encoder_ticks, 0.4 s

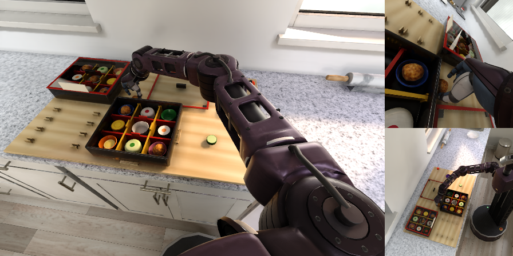R joints 85 24 -98 50 95 -43 -4, 687 -118 965, 0 0 -100, 88 48 0, 27, tips 12 12 105, 13 67 105, 6 37 62, -8 33 55, -18 33 50. Torso joints 706. Base. Camera 117 -41 1420, 53 -32 -79, -52 -85 0
3017,2319,937,2613,3132,1561,2003,27,12,12,105,13,67,105,6,37,62,-8,33,55,-18,33,50,706,0,0,2048

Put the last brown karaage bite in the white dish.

3001,2313,941,2598,3130,1572,1992,28,13,11,105,13,67,105,6,37,62,-8,34,55,-18,33,50,706,0,0,2048
